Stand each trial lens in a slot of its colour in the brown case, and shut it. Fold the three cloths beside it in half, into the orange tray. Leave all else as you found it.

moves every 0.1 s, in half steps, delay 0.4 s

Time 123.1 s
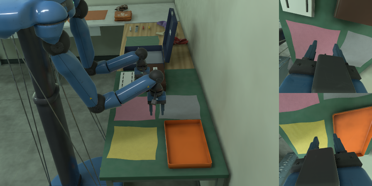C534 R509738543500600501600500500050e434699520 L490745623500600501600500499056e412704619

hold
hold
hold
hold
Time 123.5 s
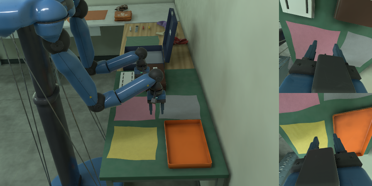C534 R508738545500600500600500500050e435699520 L490746625500600500600500499056e412704619

hold
R494502506500500500506 L497502501
R487506511 L494504499
R479510518 L488508500
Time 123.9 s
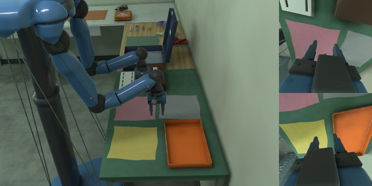C534 R509738543500600501600500500050e435699520 L490746623500600501600500499056e412704619

R472514526 L483512502
R463518537 L477516503
R458520546 L476518505500498500500
R454522545 L474520506
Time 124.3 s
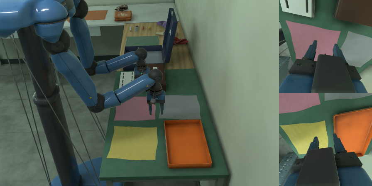C534 R507739545500600500600500500054e434700520 L489746624500600500600500499056e411704619

R454522545500498500500 L475520504
R453524547 L475522504
R453524547 L477524503
R453524547 L478526502
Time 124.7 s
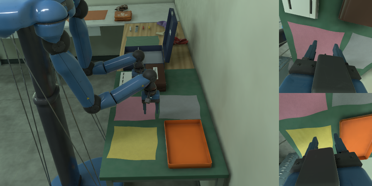C534 R500743553500600500600500500056e428701521 L485750625500600500600500500056e406704618

R453524547 L482528504498498499500
R455528544 L485530503
R459534541 L490530501500500500500
R472544530 L496532500
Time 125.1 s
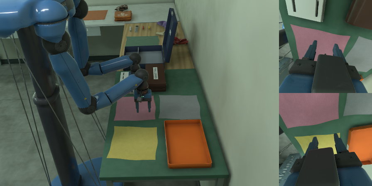C534 R489748563501600500600499500056e422702521 L480755626500600500600500500056e400704618

R483554518 L500530500
R492554507 L500526500
R499544502 L500522500
R500532500500500500500 L500516500
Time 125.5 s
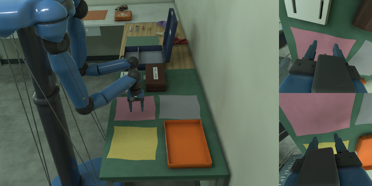C534 R479755573501600500600499500056e418703521 L476761626500600500600500501056e397704617

R500520500 L500510500
R500510500
hold
hold
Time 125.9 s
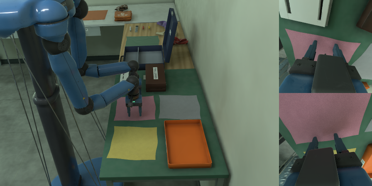C534 R477766575500600500600500500056e418703521 L476768626500600500600500501056e397704617

hold
hold
hold
R500502500 L500502500
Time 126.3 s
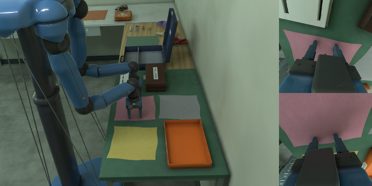C534 R477769575500600500600500500056e418703522 L476769626500600500600500501056e397704617

hold
R500502500 L500502500
hold
R500502500 L498502499
R500504500 L498502499
R499504502 L500502500
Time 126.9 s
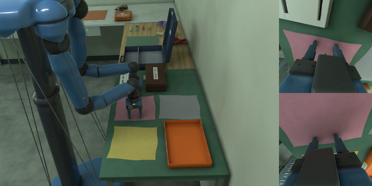C534 R477769575500600500600500500056e418703522 L476769626500600500600500501056e397704617

R499504502 L500502500
R500506500 L500502500
L500504500
hold
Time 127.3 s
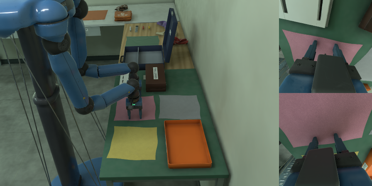C534 R477770575500600500600500500056e418703522 L476770626500600500600500501056e397704617

L500504500
hold
hold
R500504500500500500495 L500504500500500500495
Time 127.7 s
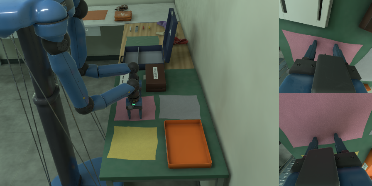C534 R477770575500600500600500501056e418703522 L476770626500600500600500501056e397704617

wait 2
R500506500 L500504500500500500495
R500506500500500500495
L500504500499500502495
R500506500500500500495
L500504500498500499495
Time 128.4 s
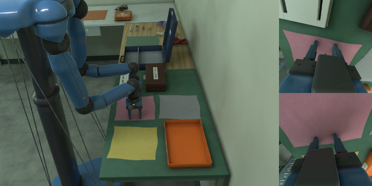C534 R477770575500600500600500501051e418703522 L476770626500600500600500501048e397704617

R500506500500500500495
L500506500500500500495
R500504500500500500495
L502504501500500500495
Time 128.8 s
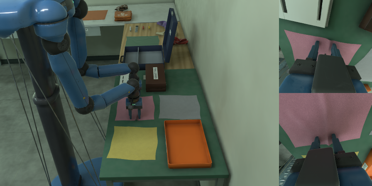C534 R477770576500600499600500501042e418703522 L476770626500600500600500501039e398704617

R501506498500500500495
L502504501500500500495
R501506498500500500495
L500504500499500502495
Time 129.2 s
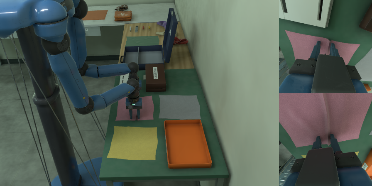C534 R477770576500600499600500501033e418703522 L476770626500600500600500501030e397704617

R501506498500500500495
L500506500500500500495
R500506500500500500495
L500504500500500500495
